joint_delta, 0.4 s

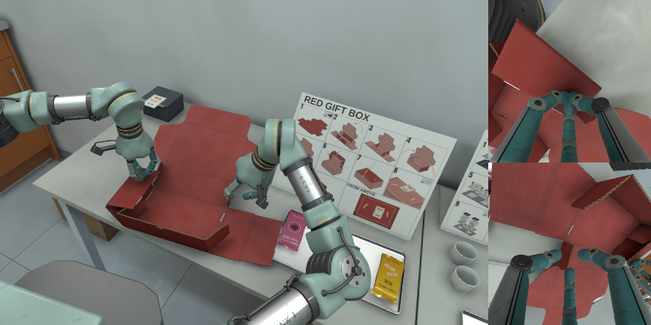R joints 81 42 -54 95 -129 122 103, 540 -192 121, 12 37 -92, 3 93 38, 30, tips 0 -23 146, 20 12 146, -20 12 147. L joints 103 23 -91 88 -117 112 97, 535 87 95, 3 -2 -100, 36 93 0, 0, tips 0 4 146, 5 -4 145, -5 -4 145. Torso joints 189. Base. Camera -19 -334 746, 72 17 -67, 28 -96 6

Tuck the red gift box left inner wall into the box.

R561406382415415529455498t500502500i498499500m502499500 L497501500503499498502545t500469476i466520465m533521465 T502 B500500500
